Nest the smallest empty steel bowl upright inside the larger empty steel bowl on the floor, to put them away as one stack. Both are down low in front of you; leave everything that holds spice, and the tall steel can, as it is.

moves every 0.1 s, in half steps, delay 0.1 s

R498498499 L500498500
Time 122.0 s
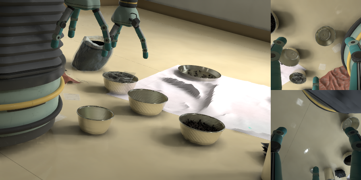C520 R472578543500600500562500579142t500418647i571541647m429541647e414516504 L500598614500600500438500421142t500582647i571459647m429459647e442536653

R498502499 L500502500
R498516499e500518500 L500516500e501518498
R500536500e499536502 L498536499e501536498
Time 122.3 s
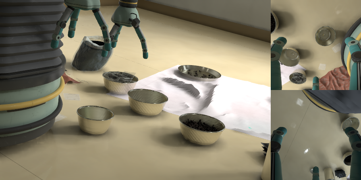C520 R472578543500600500562500579142t500418647i571541647m429541647e414516504 L500598614500600500438500421142t500582647i571459647m429459647e442536653

R499552502e499552502 L498552499e501550498
R500556500e499556502 L498556499e501554498
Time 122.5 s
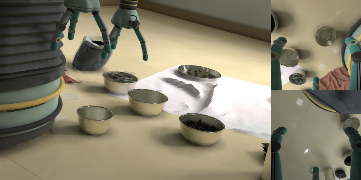C520 R472581543500600500562500579142t500418647i571541647m429541647e414518504 L500601614500600500438500421142t500582647i571459647m429459647e442538653

R500550500e500554500 L500550500e500554500
R498536499e502546496 L500536500e500548500
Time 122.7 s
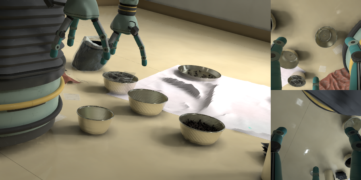C520 R472585543500600500562500579142t500418647i571541647m429541647e414522504 L500606614500600500438500421142t500582647i571459647m429459647e442543653

hold
hold
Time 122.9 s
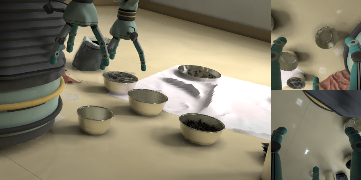C520 R472589543500600500562500579142t500418647i571541647m429541647e414526504 L500610614500600500438500421142t500582647i571459647m429459647e442547653

hold
hold
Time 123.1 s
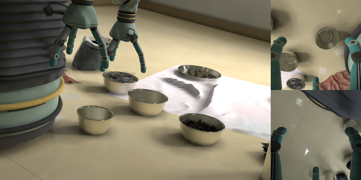C520 R472590543500600500562500579142t500418647i571541647m429541647e414528504 L500610614500600500438500421142t500582647i571459647m429459647e442549653

L495502504498496499500t500497500i497502500m503502500
L490508511497494501500t500488500i490506500m510506500
L485514517495488502500t500488500i490506500m510506500
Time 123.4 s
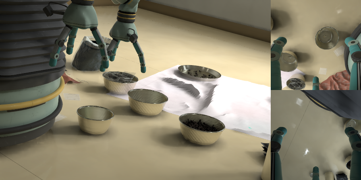C520 R472590543500600500562500579142t500418647i571541647m429541647e414528504 L500611614500600500439500421142t500581647i570459647m430460647e442549653

L483518520494486504500t500490500i491505500m509505500
L480524526492482503500t500494500i490505500m509505500
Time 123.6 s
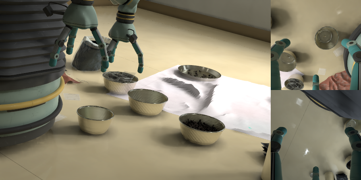C520 R472590543500600500562500579142t500418647i571541647m429541647e414528504 L499612615499600499441499420128t500572647i562464647m438464647e441549654

L479528528492480503500t500495500i490506500m510505500
L476530530490480502500t500495500i491506500m510505500
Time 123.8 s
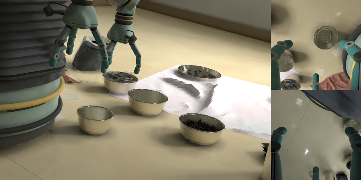C520 R472590543500600500562500579142t500418647i571541647m429541647e414528504 L498614617498600497445496417117t500567647i557467647m442467647e439548655

L476532530489480504500t500494500i491506500m509506500
L476534530489478504500t500493500i490506500m509506500
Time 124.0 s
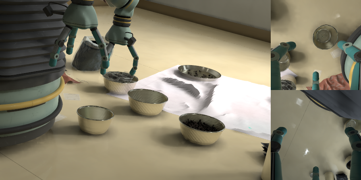C520 R472590543500600500562500579142t500418647i571541647m429541647e414528504 L496616619498600494450494414105t500564647i551471647m449470647e436548657

L477536528489478504500t500492500i490505500m510506500
L477536527489478504500t500491500i491505500m509505500
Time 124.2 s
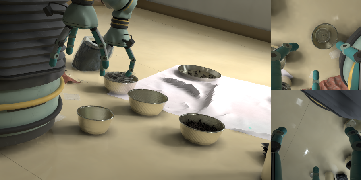C520 R472590543500600500562500579142t500418647i571541647m429541647e414528504 L494619622497600491455490411094t500560647i546474647m454474647e434548658

L477538527489478504500t500491500i496502500m504502500
L481538524489478504500t500492500i497502500m503502500
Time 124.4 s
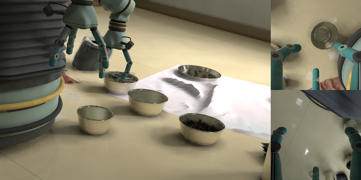C520 R472590543500600500562500579142t500418647i571541647m429541647e414528504 L492622624497599487460487409082t500554647i540477647m460477647e432547659

L479542523489478504500
L483542520489478504500t500494499i489506498m512507498
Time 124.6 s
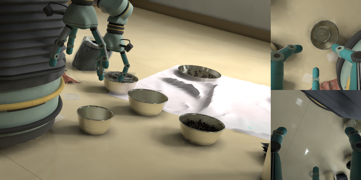C520 R472590543500600500562500579142t500418647i571541647m429541647e414528504 L491626626496599484466484407076t500549647i538478647m461478647e430547660

L483544516489478504500t500497500i499500500m501500500
L486544513490478502500t500492499i493504498m507504498
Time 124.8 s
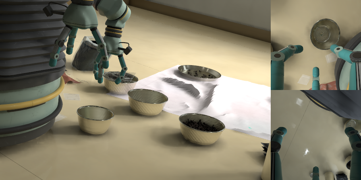C520 R472590543500600500562500579142t500418647i571541647m429541647e414528504 L489629627496598481472481406069t500546647i535480647m465480647e429547660

L487546512492478503500t500498500i505497500m495497500
L491546509492478503500
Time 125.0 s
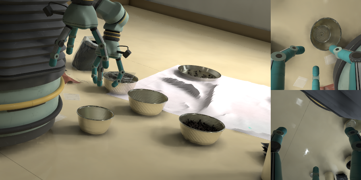C520 R472590543500600500562500579142t500418647i571541647m429541647e414528504 L488633628497597478479478405063t500543647i533481646m467481646e428547660

L494544504491478504500i505497501m495497501
L497540501492482503500t500501500
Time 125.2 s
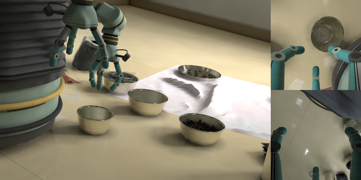C520 R472590543500600500562500579142t500418647i571541647m429541647e414528504 L487637629497597475485475404065t500541646i535480646m465480646e428548659

L498534499493486501500t500501500
L498528499
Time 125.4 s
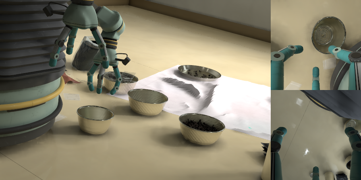C520 R472590543500600500562500579142t500418647i571541647m429541647e414528504 L487641629497596473490473404069t500542646i537479646m463479646e429548657

L498520499
L500512500500498500500
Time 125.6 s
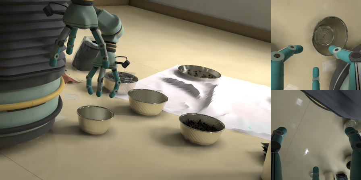C520 R472590543500600500562500579142t500418647i571541647m429541647e414528504 L487643629498596471493471405069t500543646i537478647m463479647e430549656

hold
hold
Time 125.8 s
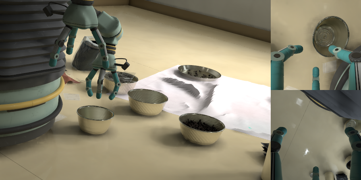C520 R472590543500600500562500579142t500418647i571541647m429541647e414528504 L487645629498596471494471405069t500543646i537478647m463479647e430549656

L500498500
hold
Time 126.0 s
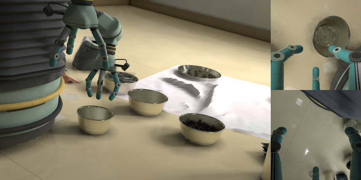C520 R472590543500600500562500579142t500418647i571541647m429541647e414528504 L487645629498596471494471404069t500543646i537478647m463479647e431549655

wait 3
L500494500
hold
hold
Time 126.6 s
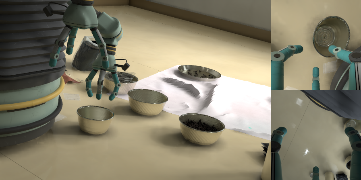C520 R472590543500600500562500579142t500418647i571541647m429541647e414528504 L487645629498596471494471404069t500543646i537478647m463479647e431549655

hold
hold
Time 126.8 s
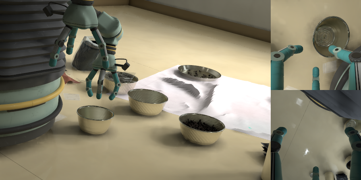C520 R472590543500600500562500579142t500418647i571541647m429541647e414528504 L487645629498596471494471404069t500543646i537478647m463479647e431549655

L497508496t500492500i493504500m507504500
L496520494t500488500i490506500m510506500
L496534489t500488500i490506500m510506500
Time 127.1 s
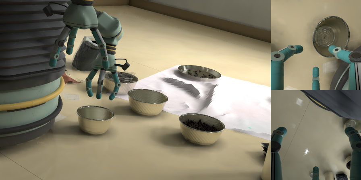C520 R472590543500600500562500579142t500418647i571541647m429541647e414528504 L487645629498596471494471404067t500541646i536479647m464479647e431549655

L500540487t500496500i496502500m504502500
L500540487t500492498i489506497m511506497
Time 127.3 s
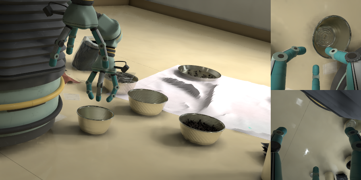C520 R472590543500600500562500579142t500418647i571541647m429541647e414528504 L486648628498596471494471404050t500532646i529483647m471484647e432549654

L499538488t500497500i497502500m503502500
L498530490t500494498i492505497m508505497
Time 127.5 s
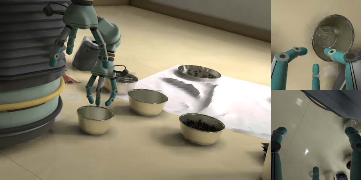C520 R472590543500600500562500579142t500418647i571541647m429541647e414528504 L487651627498596471494471405043t500530646i526485646m474485646e434550652

L497522492t500484493i480512490m520511490
L498512495500500500500t500497499i496503499m504502499
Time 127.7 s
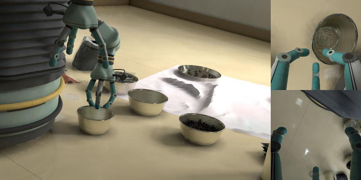C520 R472590543500600500562500579142t500418647i571541647m429541647e414528504 L487654626498596471494471405036t500526646i522487645m478487645e436550650

Lt500492498i490506496m510506496
Lt500510505i512493506m488493506
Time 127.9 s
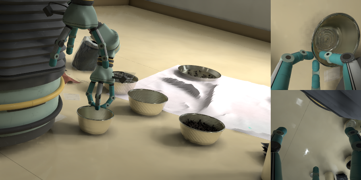C520 R472590543500600500562500579142t500418647i571541647m429541647e414528504 L486656626498596471494471404012t500517642i511494640m489494640e437550649

hold
Lt500508503
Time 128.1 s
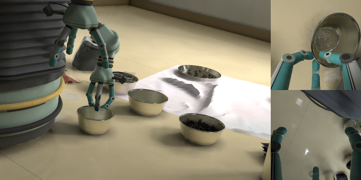C520 R472590543500600500562500579142t500418647i571541647m429541647e414528504 L486656626498596471494471405015t500518643i512493642m488493642e438550649

hold
Lt500495500i497502500m503502500
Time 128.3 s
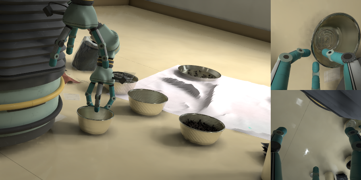C520 R472590543500600500562500579142t500418647i571541647m429541647e414528504 L486656626498596471494471405034t500526646i521488646m479488646e438550649

Lt500495500i496502500m504502500
Lt500495500m504502500
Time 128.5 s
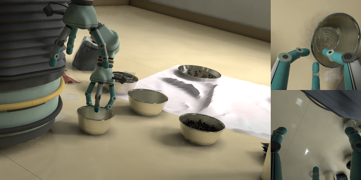C520 R472590543500600500562500579142t500418647i571541647m429541647e414528504 L486656626498596471494471405034t500525646i522488646m478487646e438550649

Lt500495500i496502500m504502500
Lt500495500i496502500m504502500
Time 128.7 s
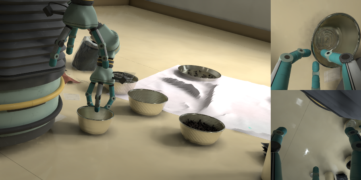C520 R472590543500600500562500579142t500418647i571541647m429541647e414528504 L486656626498596471494471405027t500521646i519489646m481489646e438550649

Lt500495500i496502500m504502500
Lt500495500i496502500m504502500
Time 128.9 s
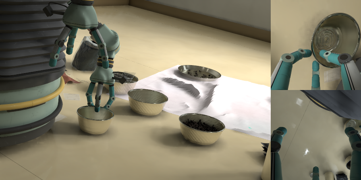C520 R472590543500600500562500579142t500418647i571541647m429541647e414528504 L486656626498596471494471405022t500518646i517490646m483490646e438550649

Lt500495500i496502500m504503500
Lt500495500i496502500m504503500
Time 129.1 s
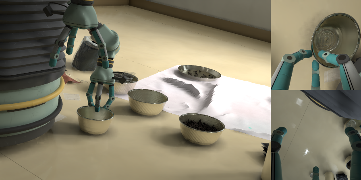C520 R472590543500600500562500579142t500418647i571541647m429541647e414528504 L486656626498596471494471405017t500515647i515491646m486491646e438550649

Lt500495500i496502500m504503500
Lt500495500i496502500m504502500
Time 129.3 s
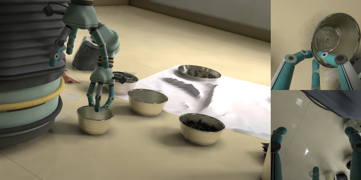C520 R472590543500600500562500579142t500418647i571541647m429541647e414528504 L486656626498596471494471405011t500512647i512493646m488493647e438550649

L500498500t500501500i496503500m504502500
Li496503500m501500500
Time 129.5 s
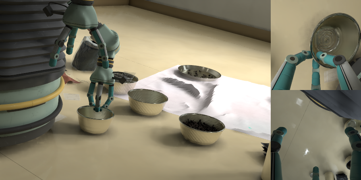C520 R472590543500600500562500579142t500418647i571541647m429541647e414528504 L486656626498596471494471405006t500510647i510494647m490494647e438550649

Lt500493496i494504496m506504496
Lt500486494i488507492m512508492
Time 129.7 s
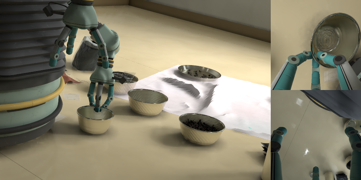C520 R472590543500600500562500579142t500418647i571541647m429541647e414528504 L486656626498596471494471405005t500511647i508495647m491495647e438550649

Lt500483491i484510487m517510487
L500486500t500485492m516510489
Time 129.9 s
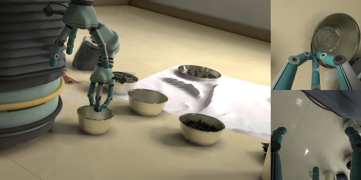C520 R472590543500600500562500579142t500418647i571541647m429541647e414528504 L486657626498596471494471405001t500509646i506495646m493495645e438550648

L500468500t500485492i489511491m513511491
L501442503500496500500i489510491m513510490
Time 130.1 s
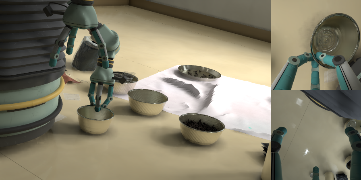C520 R472590543500600500562500579142t500418647i571541647m429541647e414528504 L486656626498596471494471405000t500508646i502495643m496495644e438550649

L504418506498488499500
L507406517498478499500
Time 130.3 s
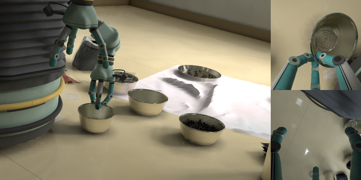C520 R472590543500600500562500579142t500418647i571541647m429541647e414528504 L487653626498596471494471404000t500509647i503495643m496495645e435550650

L514402530498466499500
L523412548498456499500
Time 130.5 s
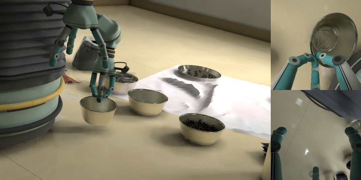C520 R472590543500600500562500579142t500418647i571541647m429541647e414528504 L487647626499596471497471404000t500508647i502495643m496495645e430549653

L534430565496450498500
L542450580496448498500
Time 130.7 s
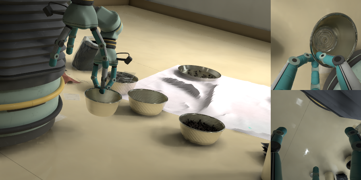C520 R472590543500600500562500579142t500418647i571541647m429541647e414528504 L489638630503596471510470405000t500508647i502495643m496495645e426548656

L549470588496448498500
L552482592498448499500
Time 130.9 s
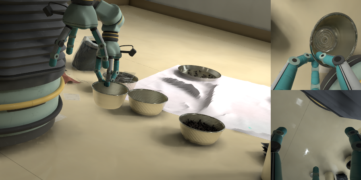C520 R472590543500600500562500579142t500418647i571541647m429541647e414528504 L492634636508595471523470408000t500508647i502495643m496495645e424547659

L552492592498448499500m515508490
L553496594498448499500i489509492
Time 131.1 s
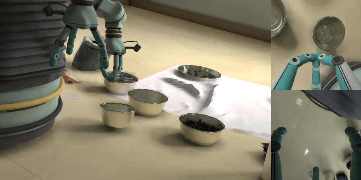C520 R472590543500600500562500579142t500418647i571541647m429541647e414528504 L496632643512595471536469412000t500506646i503496643m494498644e425547661

L550498591498450499500t500498501i504500504m500499502
L536498566499462497500t500497501i502501504m502500502
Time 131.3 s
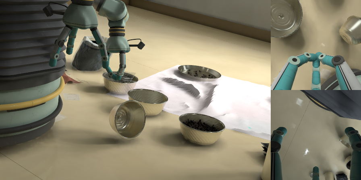C520 R472590543500600500562500579142t500418647i571541647m429541647e414528504 L501632651517595473549468419000t500507646i503496643m494497645e427546662

L520496539m504501501
Lt500495498i499502499m504502498
